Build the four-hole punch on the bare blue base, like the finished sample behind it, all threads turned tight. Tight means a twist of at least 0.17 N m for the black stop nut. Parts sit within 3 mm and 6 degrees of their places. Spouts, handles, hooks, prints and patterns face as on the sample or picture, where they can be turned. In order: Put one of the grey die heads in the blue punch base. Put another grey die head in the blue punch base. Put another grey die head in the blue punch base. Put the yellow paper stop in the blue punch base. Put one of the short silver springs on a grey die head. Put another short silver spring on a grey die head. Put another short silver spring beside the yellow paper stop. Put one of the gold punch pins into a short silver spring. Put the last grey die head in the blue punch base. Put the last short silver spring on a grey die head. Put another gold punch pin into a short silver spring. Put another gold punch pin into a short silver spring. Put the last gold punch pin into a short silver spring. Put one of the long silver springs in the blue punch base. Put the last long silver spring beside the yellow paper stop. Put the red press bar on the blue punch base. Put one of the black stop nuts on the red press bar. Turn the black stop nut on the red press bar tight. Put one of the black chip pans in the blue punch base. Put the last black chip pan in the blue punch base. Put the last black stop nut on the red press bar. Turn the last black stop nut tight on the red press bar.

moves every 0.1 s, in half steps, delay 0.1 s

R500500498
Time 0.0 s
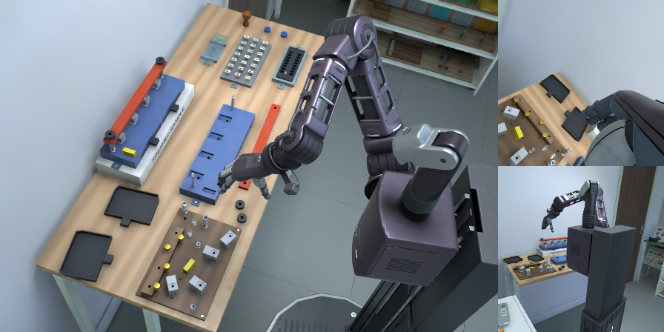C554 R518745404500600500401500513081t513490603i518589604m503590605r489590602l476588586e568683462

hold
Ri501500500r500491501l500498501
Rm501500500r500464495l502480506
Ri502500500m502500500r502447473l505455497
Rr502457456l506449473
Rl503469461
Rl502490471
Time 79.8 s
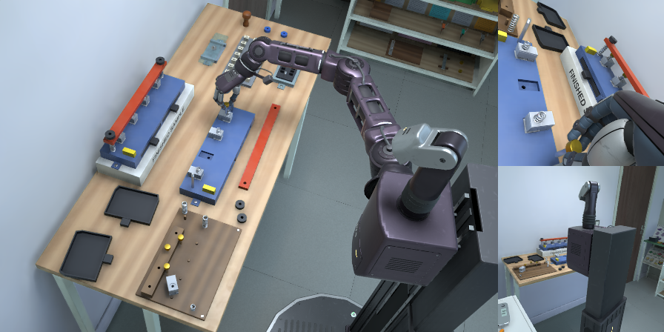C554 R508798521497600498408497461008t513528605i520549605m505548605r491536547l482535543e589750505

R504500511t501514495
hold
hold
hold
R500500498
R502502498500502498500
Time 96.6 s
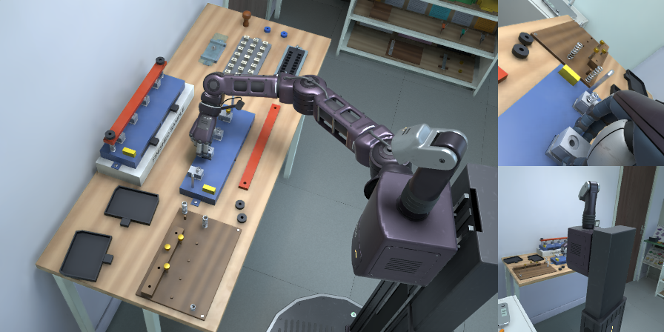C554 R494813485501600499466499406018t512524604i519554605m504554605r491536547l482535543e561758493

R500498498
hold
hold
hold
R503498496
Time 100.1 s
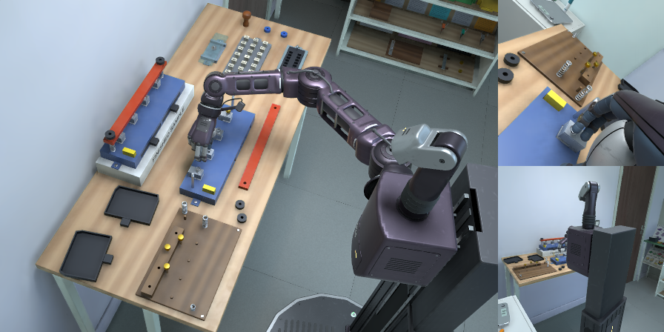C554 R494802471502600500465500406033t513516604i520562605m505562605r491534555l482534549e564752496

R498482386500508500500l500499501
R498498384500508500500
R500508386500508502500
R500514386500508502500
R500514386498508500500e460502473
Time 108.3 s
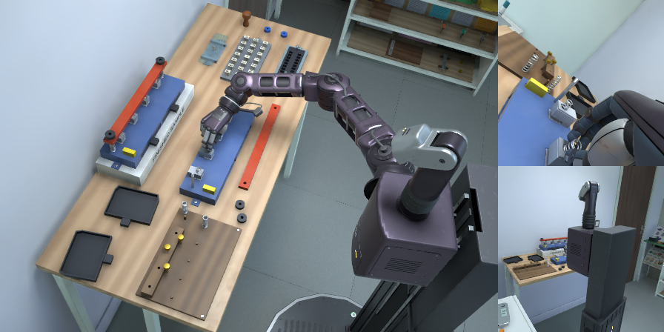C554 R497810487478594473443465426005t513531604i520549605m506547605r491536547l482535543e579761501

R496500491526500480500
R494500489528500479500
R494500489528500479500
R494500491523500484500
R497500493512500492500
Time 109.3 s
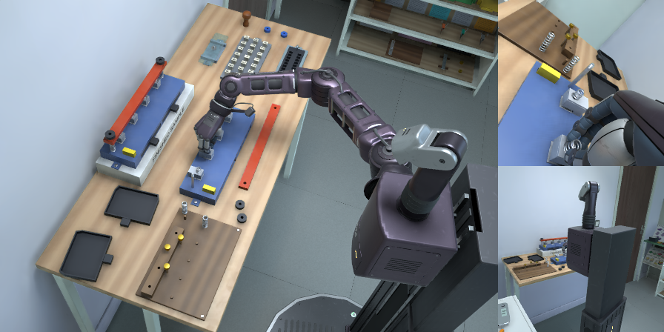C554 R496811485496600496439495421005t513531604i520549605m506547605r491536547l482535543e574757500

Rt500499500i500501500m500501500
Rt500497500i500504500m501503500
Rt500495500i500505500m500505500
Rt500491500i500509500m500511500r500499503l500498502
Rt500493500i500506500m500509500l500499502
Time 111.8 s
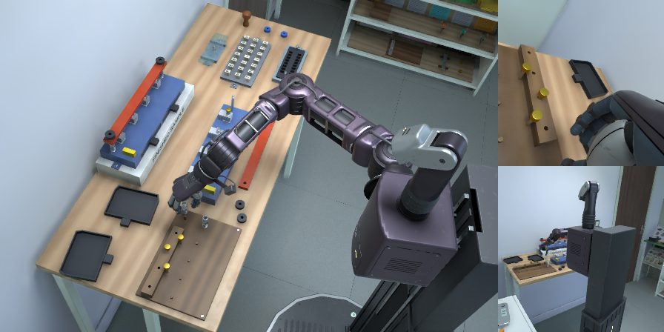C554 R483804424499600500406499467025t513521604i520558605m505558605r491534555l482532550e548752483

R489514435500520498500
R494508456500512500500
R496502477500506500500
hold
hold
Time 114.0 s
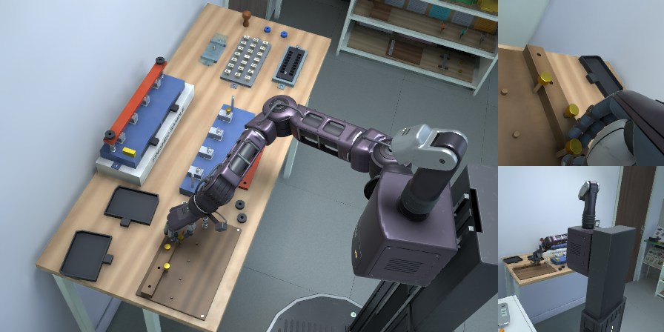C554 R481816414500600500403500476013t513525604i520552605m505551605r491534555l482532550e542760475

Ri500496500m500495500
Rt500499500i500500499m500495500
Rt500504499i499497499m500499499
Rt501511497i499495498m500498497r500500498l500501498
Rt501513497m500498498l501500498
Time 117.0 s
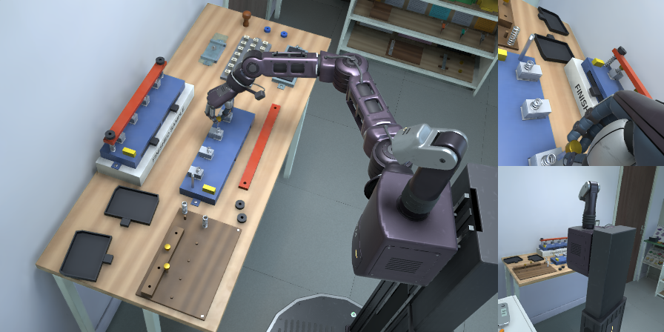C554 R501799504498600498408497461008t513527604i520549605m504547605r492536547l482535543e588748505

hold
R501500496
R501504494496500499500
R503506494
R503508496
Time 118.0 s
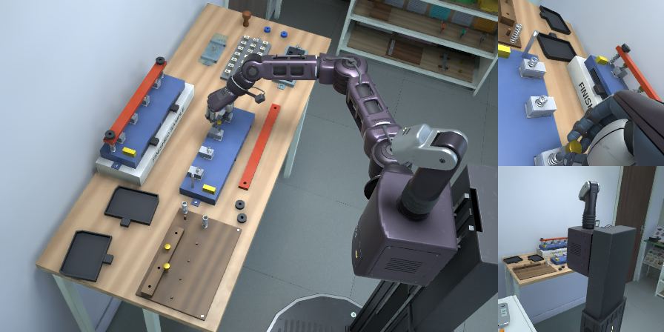C554 R502803504498600497408497461008t513527604i520549605m504547605r492536547l482535543e588749505

R500510498
R500510498
R501510496
R501510496
R500510498
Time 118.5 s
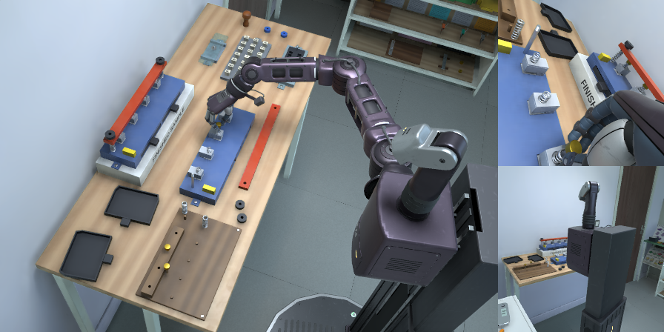C554 R502805503498600497408497461008t513527604i519549605m504547605r492536547l482535543e587750505

R500498498
R500498498
hold
hold
hold
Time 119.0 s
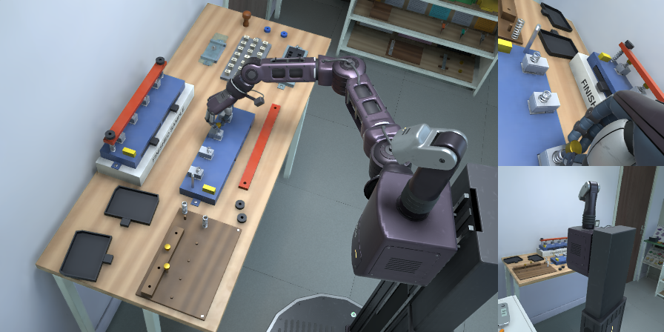C554 R502805504498600497408497461008t513527604i519549605m504547605r492536547l482535543e587750505

hold
hold
R500496498t501513496i499491497
R500490498
R502488498
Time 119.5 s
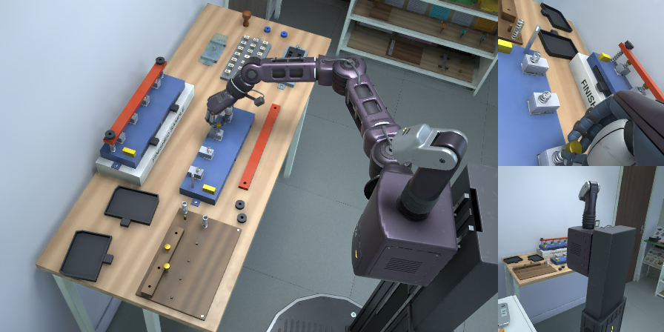C554 R502804504498600497408497461008t513527604i520548605m504547605r492536547l482535543e587750505

R502486498
R500486498
R500488498
R501488496
R501488496
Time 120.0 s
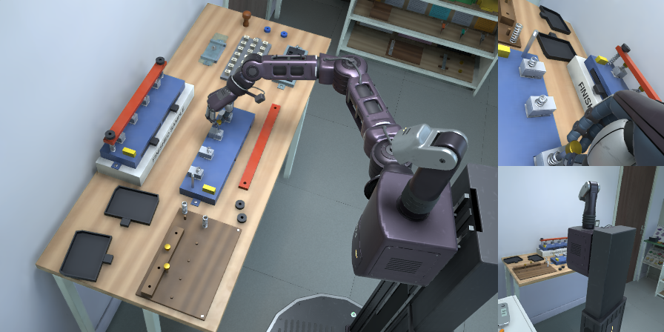C554 R502801504498600497408497461008t512527604i520548605m504547605r492536547l482535543e588749505

R500490498
R500496498502500498500
R500502498
R501508496502500498500
R500510498
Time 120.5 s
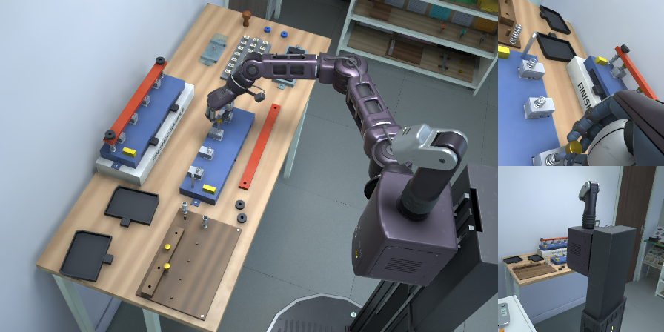C554 R502801504499600498408498461008t512527604i520548605m504547605r492536547l482535543e588749505

R500510498
R500510498
R501510496
R501508496
R500508498
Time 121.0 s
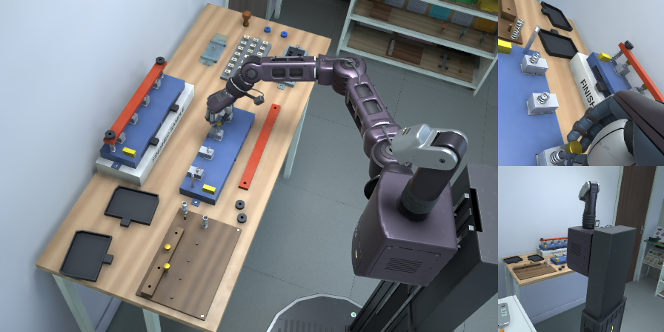C554 R502804503499600499408498461008t512527604i520548605m504547605r492536547l482535543e587750505

R500510498
R500510498
R502512498
R500498498
Rt503514496i498491497m500496499
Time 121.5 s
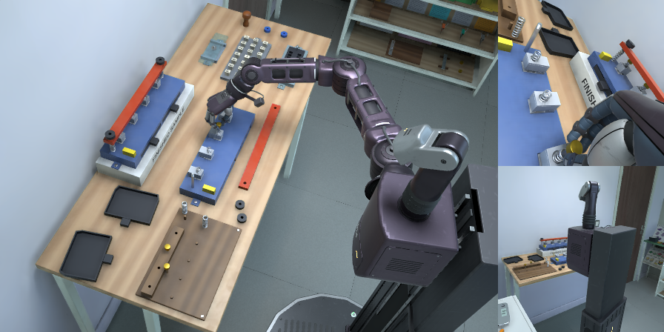C554 R502805504499600499408498461008t512527604i520548605m504547605r492536547l482535543e587750505

hold
hold
hold
hold
R500498498
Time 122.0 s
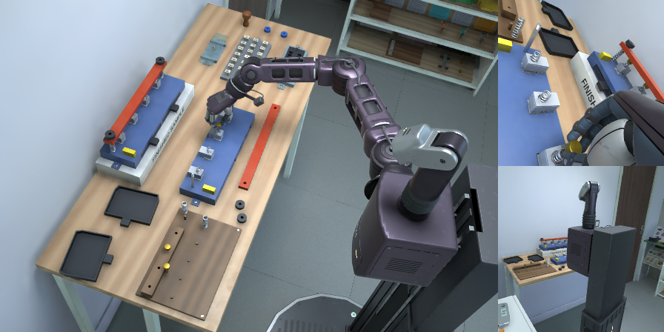C554 R502805504499600499408498461008t513527604i520548605m505547606r492536547l482535543e587750505

R502494498
R502490498
R501486496
R501486496
R500486498
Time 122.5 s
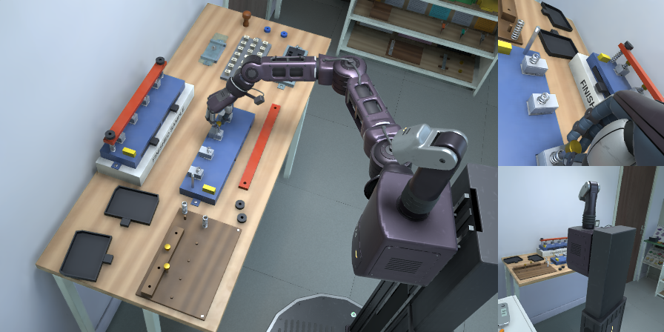C554 R502803503499600499408499461008t513527604i520549605m505547606r492536547l482535543e587749505

R500486498
R500488498500500498500
R503494496502500498500
R501502496502500498500
R500508498
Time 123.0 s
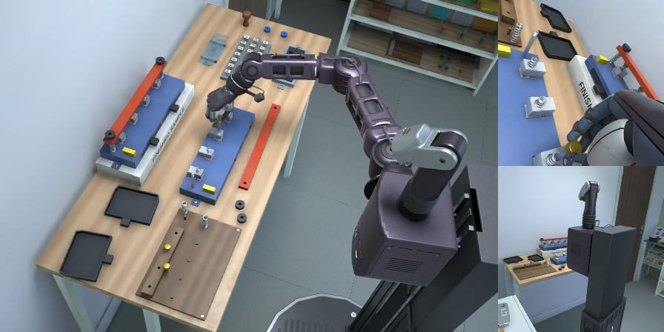C554 R502801503500600500408500461008t513527604i520549605m505547606r492536547l482535543e588749505

R500510498
R500510498
R500510498
R501510496
R501510496
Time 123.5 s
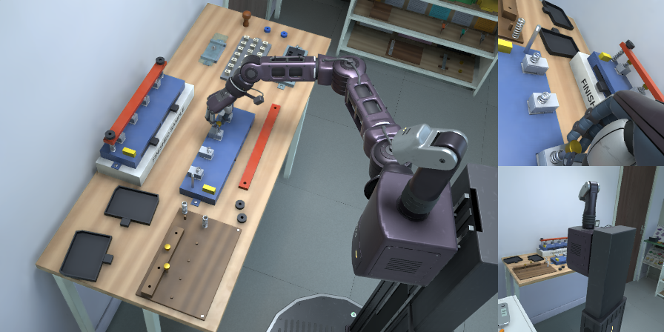C554 R502804504500600500408500461008t513527604i520549605m505547606r492536547l482535543e587750505

R501512496
R502512498
R502510498
R500510498
R501510496
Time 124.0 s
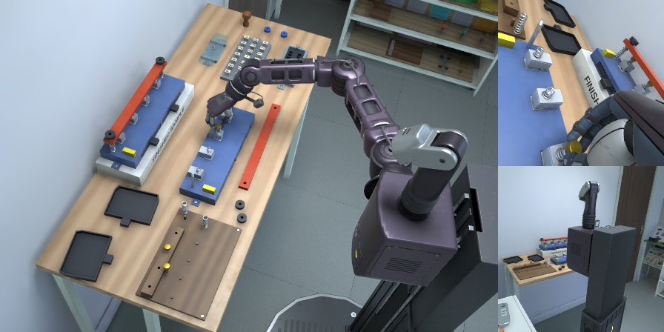C554 R502807504500600500408500461008t513527604i520549605m505547606r492536547l482535543e587751504

R501510496
R500508498
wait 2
R500500498
hold
Rt502513496i498489496
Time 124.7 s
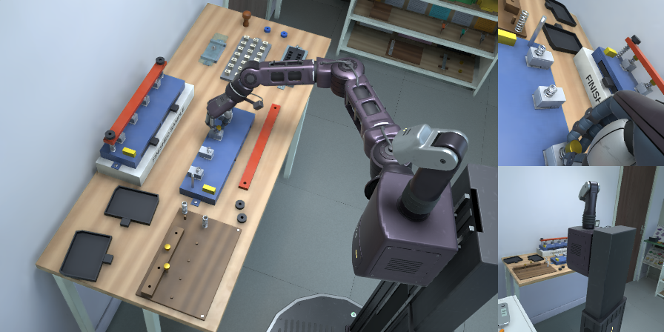C554 R502808503500600500408500461008t513527604i520548605m505547606r492536547l482535543e586751504

R500500498
hold
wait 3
Rt501510497i498493497m500497498
Rt500503499i499498499m500499499
Rt500499500i500501500m500501500
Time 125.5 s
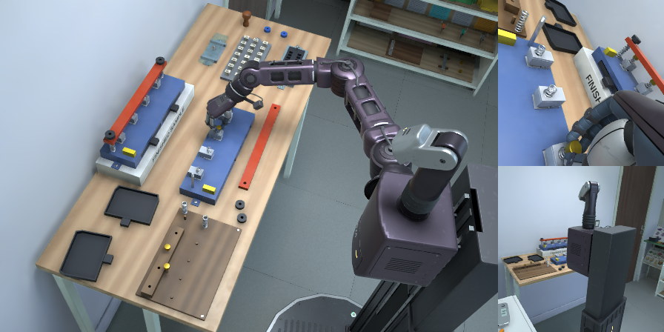C554 R502808503500600500408500461008t513527604i520548605m505547605r492536547l482535543e586751504

Rt500497500i500503500m500503500
Rt500495500i500505500m500505500
Rt500492500i500510500m500511500r500500503l500500502
Rt500496500i500508500m500509500r500499503l500499503
Rt500499500i500504500m501505500r500498506l500498505
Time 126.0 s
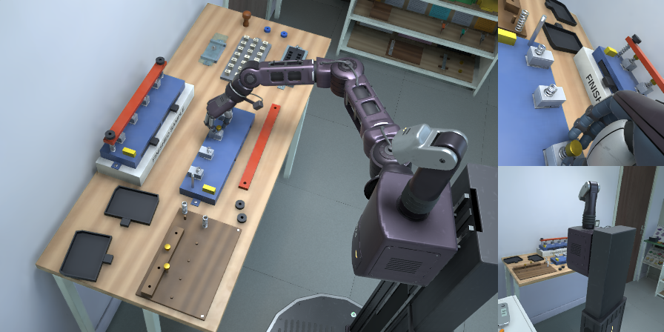C554 R502808504500600500408500461023t512520604i521556605m505555605r492536549l482535544e586751504

R501494496r500499504
R500480498l500500502
R499468492t500501500r500500502l501500501
R492464464l501500501
R482468432r500500502
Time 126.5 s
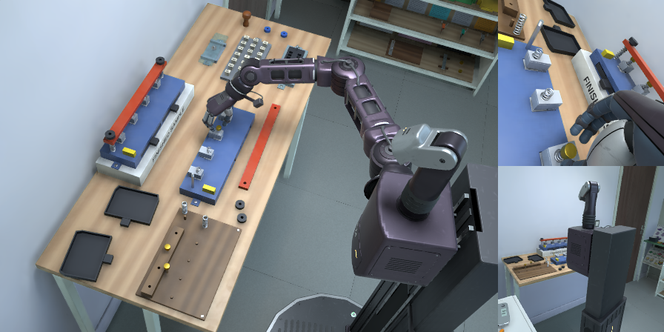C554 R502804502500600500408500461025t512520604i520558605m505558605r492534554l482533548e587750505

R472476408500498500500l500500501
R470482397l500500501
R470484395500498500500
R470484395
R468486395e446496482
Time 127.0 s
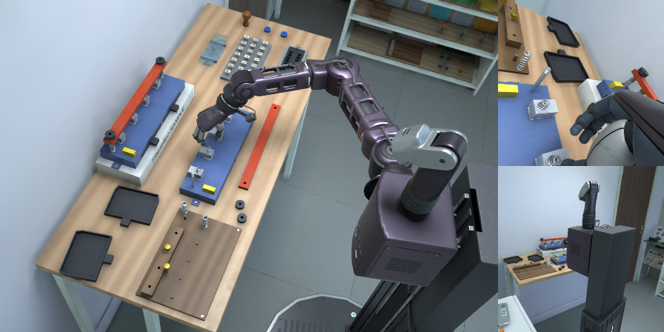C554 R494799478500600500408500460025t512521604i520558605m506558605r492534555l482533550e578750502

R468490395500498500500e447492480
R468498393
R470506393500498500500
R470512395
R470514395500498502500
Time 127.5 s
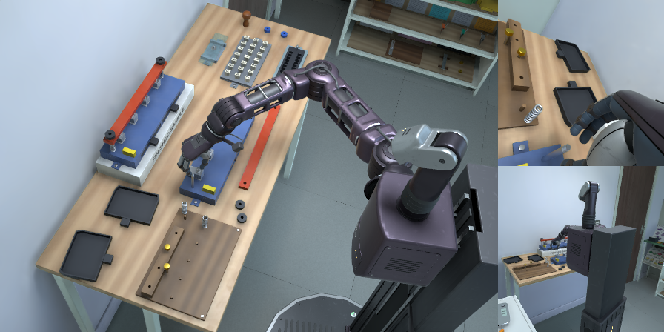C554 R486798451500600500409501459025t512521604i520558605m506558605r492534555l482533550e562750495

R470516395
R470518395500498500500e434506448
R472518397500498500500
R472516395
R473516402
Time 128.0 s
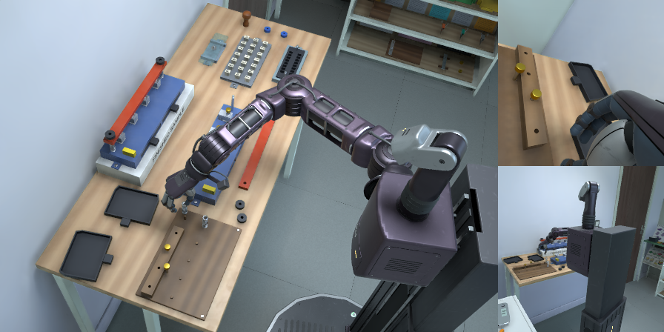C554 R478803425500600500410500457025t512521604i520558605m506558605r492534555l482533550e545753480

R475514410500498502500
R482512432
R488506453
R496502477
R499500492500500500500
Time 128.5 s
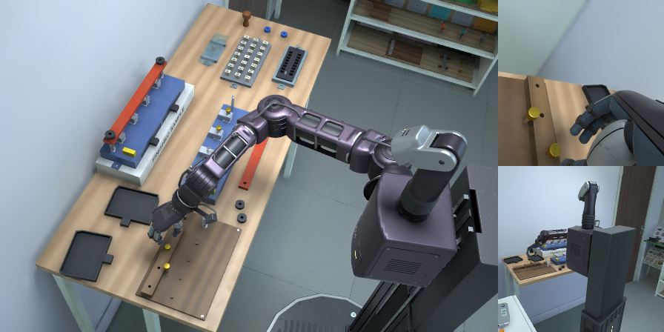C554 R473806407500600500410500457025t512521604i520558605m506558605r492534555l482533550e537756469

hold
hold
hold
R503510496
R505524497
R505536497
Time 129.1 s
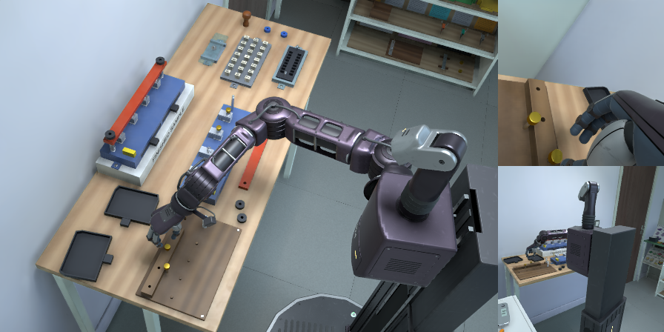C554 R473808406500600500410500457025t512521604i520558605m506558605r492534555l482533550e537757468

R502538498
R500532498
R500522498
R503510496
hold
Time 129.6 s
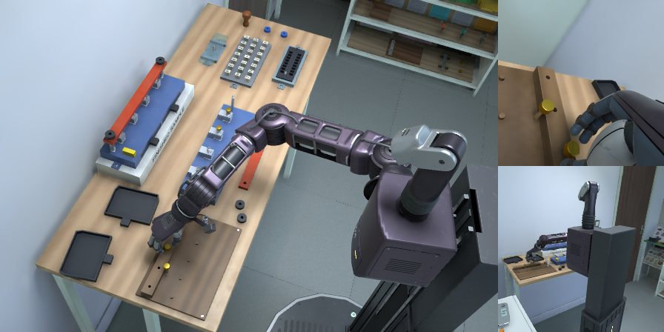C554 R473816406500600500410500457025t512521604i520558605m506558605r492534555l482533550e537761467

R502500498
Re498492500
hold
hold
hold
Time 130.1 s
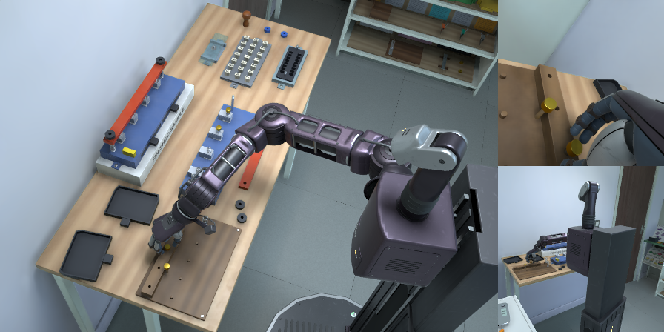C554 R473816406500600500410500457025t512521604i520558605m506558605r492534555l482533550e537760467

Rt500505500i499495500m500495500
hold
Ri500494500m500495500
Rt500504500i500495500m500495500
Rt500504500i500495500m500495500
Rt500504500i500494500m500495500
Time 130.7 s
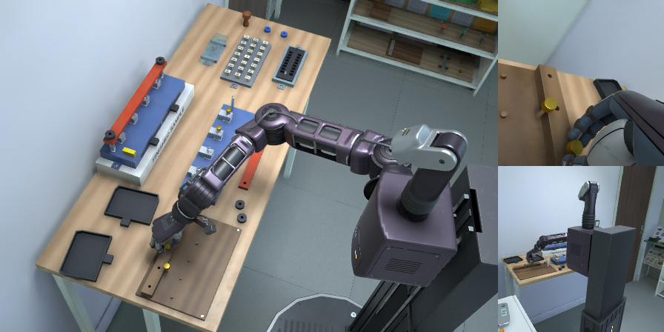C554 R473816406500600500410500457012t513526604i520551606m506551606r492534555l482533550e537760467

Rt500501500i500497500m500499500
Rt501507498i499497499m500497498r500500499
Rt501513496i499496498m499495497r500500497l500500498
Rt502516494i498493497m499493496
R502488498l501500498
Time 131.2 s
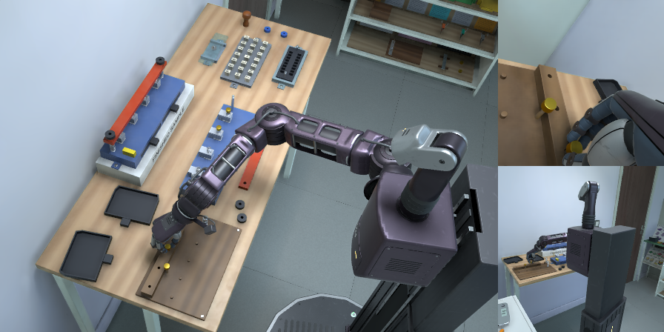C554 R473816406500600500410500457009t513528604i520549606m505550605r492534554l482533549e537760467

R502470498t501515495i499492497m500492497r500500498l501501498
R504452509r500500498
R508440526r500500498l500500498
R517442550t501510497i498495498m500494498r500500498l500500498
R523454575500502500500i498495498r500500498
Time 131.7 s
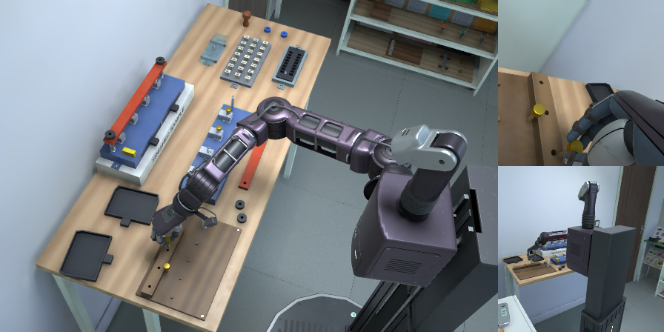C554 R474806410500600500410500457008t513528604i521548605m506550605r492534551l482534546e540754473

R528462592t501511496r500500498l500500498
R529466597500502500500t501513496i499493498m499493497r500501498e559474567
R530466595500502502500t501514496l500501499
R530466595t501515495m499492496l500501499
R530466595500502500500i498493497r499501499
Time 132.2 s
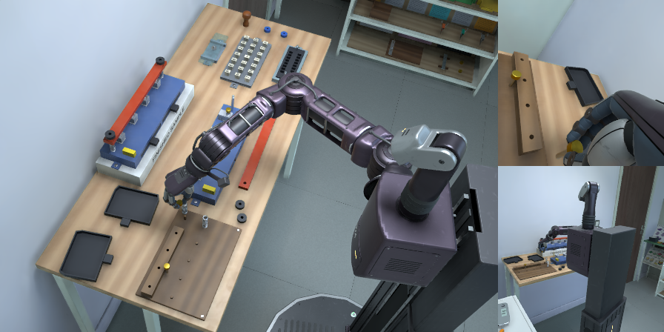C554 R481797434499600499409498458008t512528604i520548606m505550606r492535548l482534543e555749490

R530466595
R527474596500502500500
R529488599
R529506597500502500500
R530520595e557500524
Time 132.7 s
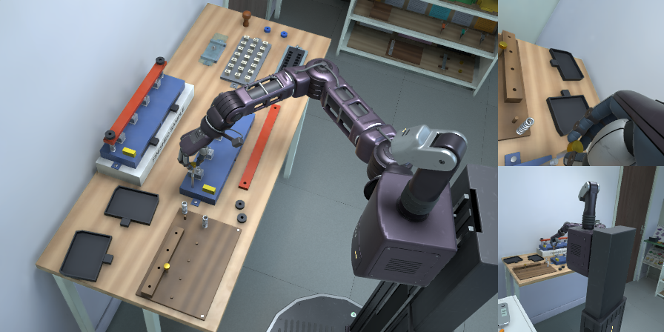C554 R488791460498600499409498459008t512528604i520549605m505549605r491536547l482535543e572748500

R526528592500502502500
R525528586
R522526571502502500500
R516516550
R509510528
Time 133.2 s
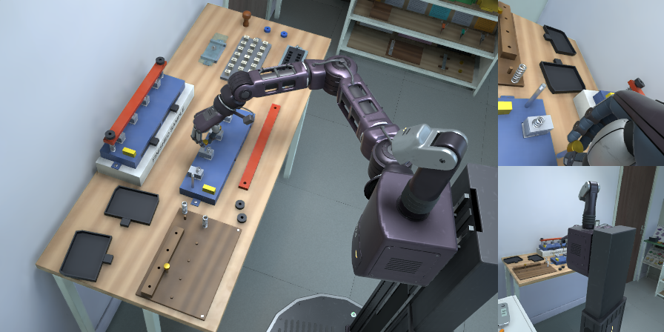C554 R494798482497600499408497461008t512528604i520549605m505549605r491536547l482535543e582749503

hold
R502500500
hold
hold
R503500496
R505502493
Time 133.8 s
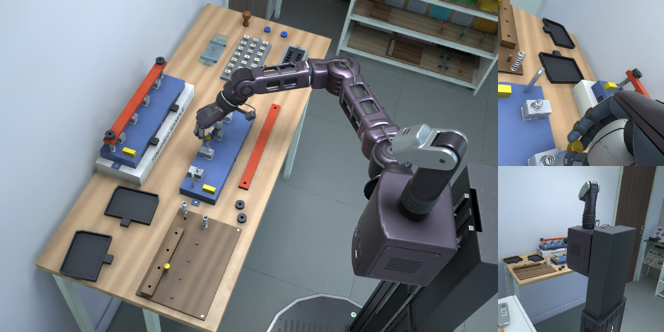C554 R495799485497600499408497461008t512528604i520549605m505549605r491536547l482535543e582749504

R507506493502502498500
R505508495
R503510496
R501510496
R500510498
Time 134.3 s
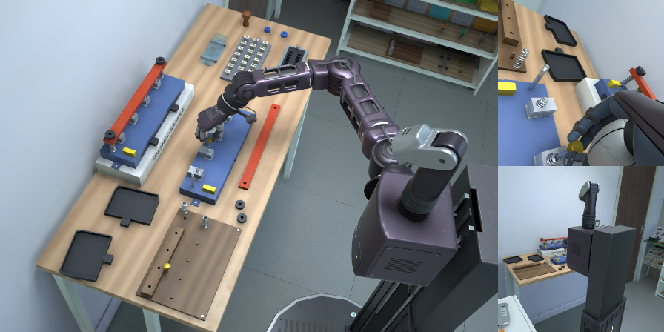C554 R496801484498600500408498462008t512528604i520549605m505549605r491536547l482535543e583750504

R500510498
R502510498
R502510498
R500510498
R501510496
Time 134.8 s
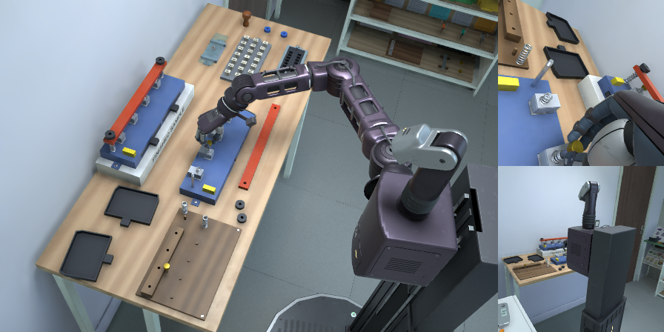C554 R496804484498600500408499462008t512528604i520549605m505549605r491536547l482535543e583751503

R501510496
R500510498
R500510498
R501510496
R501510496
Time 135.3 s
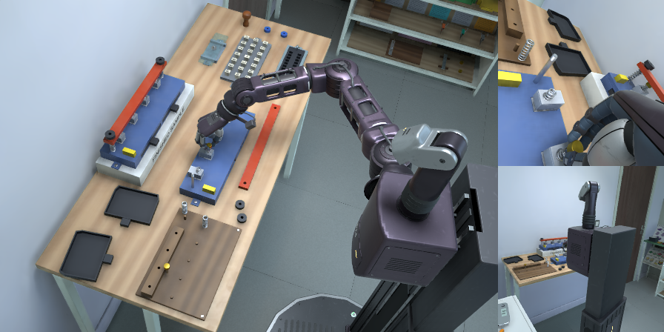C554 R496807484498600500408499462008t512528604i520549605m505549605r491536547l482535543e582751503

R502508498
R502506498
hold
hold
Rt500511496i499494498m500494497
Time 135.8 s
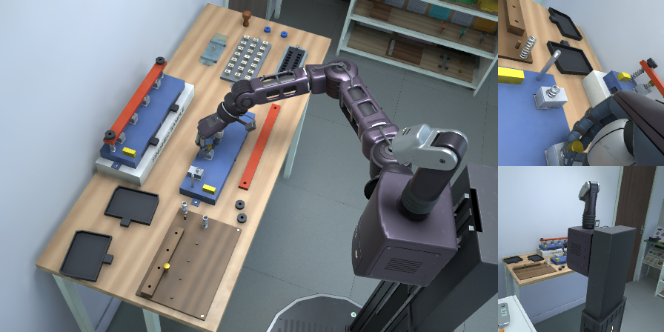C554 R496808484498600500408498462008t512528604i520549605m505549605r491536547l482535543e582752503

Rt500504499i500498499m500498499
Rt500499500i500501500m500501500
Rt500497500i500503500m500503500
Rt500495500i500505500m500505500
Rt501493500i500509500m500508500r500500501l500500502
Rt501495500i500507500r500499505l500499503
